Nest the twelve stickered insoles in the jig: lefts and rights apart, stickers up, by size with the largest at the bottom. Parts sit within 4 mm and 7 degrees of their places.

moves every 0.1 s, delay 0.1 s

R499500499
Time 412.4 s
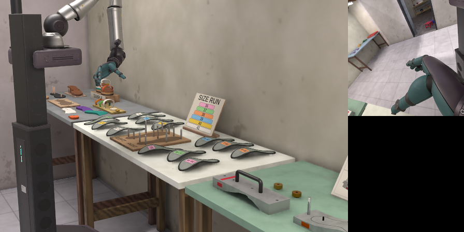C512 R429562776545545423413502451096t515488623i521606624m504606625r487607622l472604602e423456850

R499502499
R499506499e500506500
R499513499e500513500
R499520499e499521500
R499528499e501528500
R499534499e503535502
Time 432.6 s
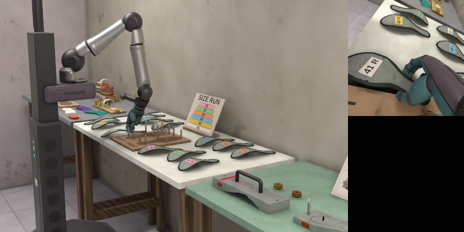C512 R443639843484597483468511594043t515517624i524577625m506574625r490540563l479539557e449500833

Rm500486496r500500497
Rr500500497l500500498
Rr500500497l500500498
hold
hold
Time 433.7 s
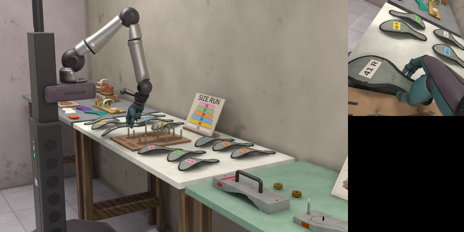C512 R443630844484597484469511594042t515517624i524576625m507573625r490541557l478541552e443493834

R498467505501523501500r500502499e473473493
R501476501501526502500e480480490
R503484497501526501500e486486487
R504488493501527501500
R506491491501527501500
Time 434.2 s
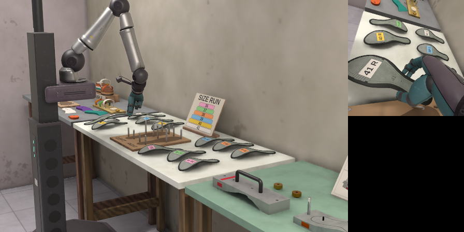C512 R442617846480597490496510599042t515517624i524576625m507573625r490543556l478542551e433481831

R506492489501527501500
R507494487501527501500
R507495486501527501500
R508496485502527500500
R509496484502527500500
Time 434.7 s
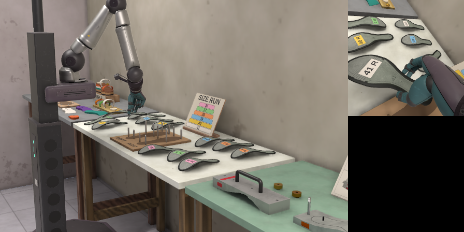C512 R445614842476597499531508595042t515517624i524576625m507573625r490543556l478542551e430478826

R509497483502527500500
R509497483501527500500
R509497483501527500500
R509497482501527500500
R510498482501527499500
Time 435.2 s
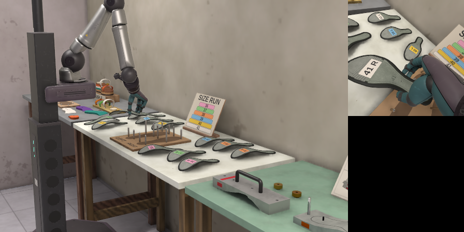C512 R448613836478597510562507578042t515517624i524576625m507573625r490543556l478542551e428477821

R509498481501527499500
R510498481501526499500
R510498481501526499500
R510499481502527499500
R510499480502527499500t503528493
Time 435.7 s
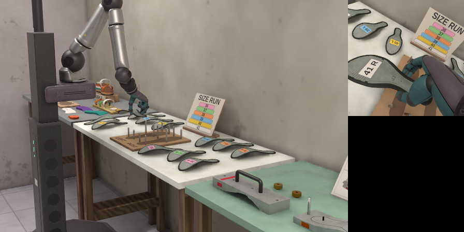C512 R453613830484597518586505551042t515517624i524576625m507573625r490543556l478542551e426476817

R510500480501527499500
R510500480501527499500
R510500480501527499500
R510500479501527499500
R510500479501527499500
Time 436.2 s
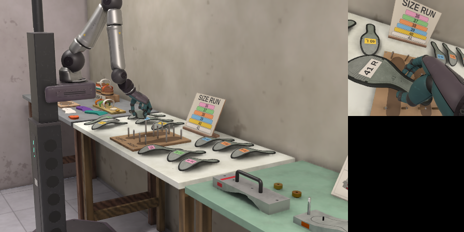C512 R458613823492597524598503518042t515517624i524576625m507573625r490543556l478542551e426477816

R510500479501527499500
R511500480501527499500
R511500480500527499500
R511501480500527499500
R511501479500527498500
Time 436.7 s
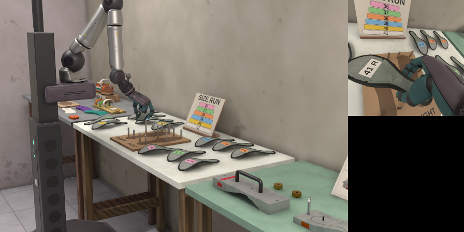C512 R462613815503596527598502482042t515517624i524576625m507573625r490543556l478542551e428477817

R511501479500527498500
R511501479500527498500
R511502479500527498500
R511502479500527498500
R511503480500527498500
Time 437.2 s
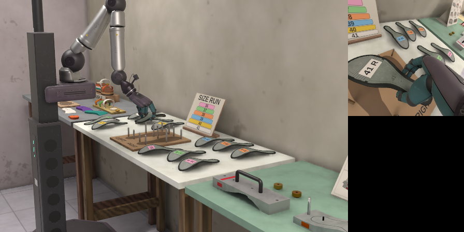C512 R467614807514596524586500449042t515517624i524576625m507573625r490543556l478542551e430479823

R511504480500527499500
R511505480500526499500
R511505481500525499500
R509506485499520499500
R506507489499515499500
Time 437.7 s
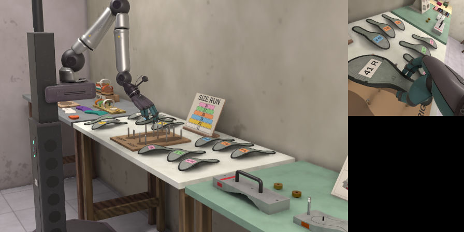C512 R472616799522596517563499422042t515517624i524576625m507573625r490543556l478542551e434482830

R503505493
hold
hold
hold
hold
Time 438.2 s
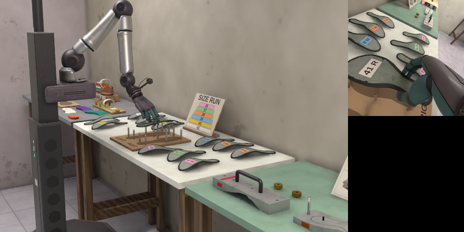C512 R474617796525596513552498415042t515517624i524576625m507573625r490543556l478542551e437485835

R499506500501500499500t503525494i499487498m499488497
R498512500503500498500t502522496i499488498m499490498
R498519500t502519496i499490498m499491498
R499523499t501517497m499492498
R499527499t501516497i499491498m499493498
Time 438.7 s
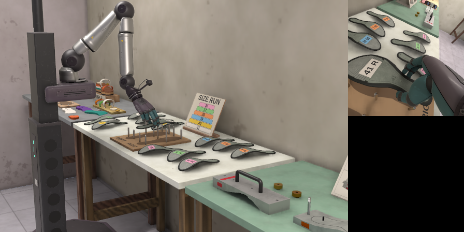C512 R474620796526595515552499415043t516517624i524576625m506573625r490543556l478542551e440488833

R499530500501499499500t501515498i500492499m500494499
R499533500t501514498
R499535500
R499528500t501514498i499493499
R498519500t501510498i499495499m499496499
